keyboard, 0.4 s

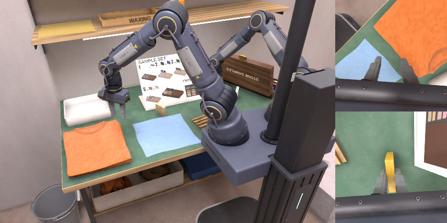R 255 745 1308, 0 100 0, -29 0 96, 14. L -232 582 878, -1 100 0, -91 -1 41, 40. Base. Camera 1614, -2 55 84, 100 4 0

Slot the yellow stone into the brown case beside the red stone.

R> d6 r34 e1 x14
